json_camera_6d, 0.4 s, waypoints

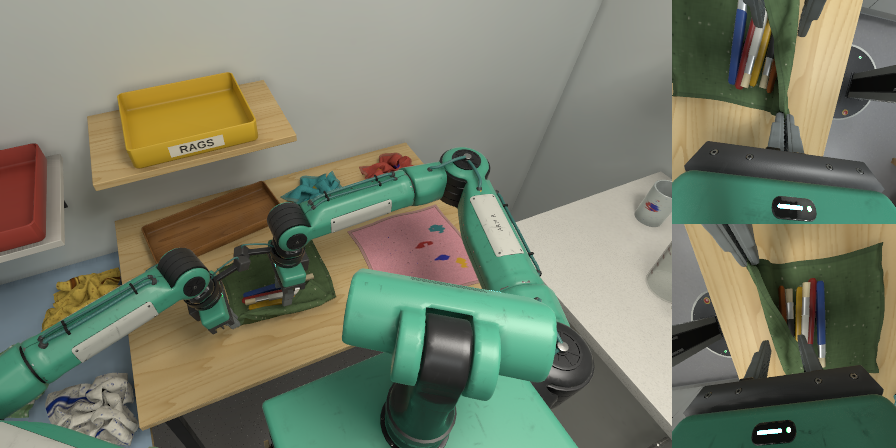R -116 150 981, -14 70 70, -39 -69 61, 40. L -219 207 941, 23 58 78, 39 69 -62, 3. Base. Camera 921, 1 -67 -74
{"right": {"position": [-0.116, 0.150, 0.981], "rotation": [-0.910, 0.191, -0.368, -0.391, -0.691, 0.608], "gripper": 0.040}, "left": {"position": [-0.219, 0.207, 0.941], "rotation": [0.893, -0.446, 0.062, 0.386, 0.686, -0.617], "gripper": 0.003}, "base": [0.000, 0.000, 0.000]}

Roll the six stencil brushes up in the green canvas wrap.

{"right": {"position": [-0.125, 0.160, 0.984], "rotation": [-0.909, 0.163, -0.384, -0.383, -0.690, 0.614], "gripper": 0.040}, "left": {"position": [-0.219, 0.207, 0.941], "rotation": [0.893, -0.446, 0.062, 0.386, 0.686, -0.617], "gripper": 0.003}, "base": [0.000, 0.000, 0.000]}
